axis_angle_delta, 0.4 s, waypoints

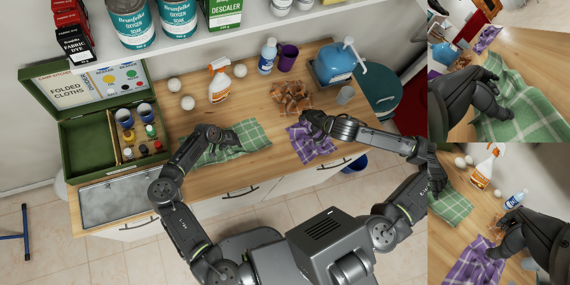R 473 -246 1082, 3 1 -100, 99 15 3, 53, tips 13 7 105, 18 72 106, 3 72 105, -11 73 102, -24 74 92. L 535 23 913, 0 -1 -100, 8 100 -2, 56, tips 12 1 104, 18 -85 106, 3 -50 105, -11 -42 102, -24 -43 92. Base. Camera 138 225 2077, 35 -11 -93, -29 -96 1

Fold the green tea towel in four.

right position: 0.1 0.1 0.0; rotation: -0.92 0.39 0.06 0.1; gripper: 5.3; thumb: 0.0 0.0 0.0; index: 0.0 0.0 0.0; middle: 0.0 0.0 0.0; ring: 0.0 0.0 0.0; little: 0.0 0.0 0.0
left position: 0.0 0.2 -0.4; rotation: 0.17 0.96 0.23 0.2; gripper: 3.6; thumb: 0.1 -1.6 0.0; index: 0.0 0.6 0.1; middle: 0.0 0.1 -0.1; ring: 0.1 -2.1 0.0; little: 0.1 -2.2 -0.1
base: 0.0 0.0 0.0
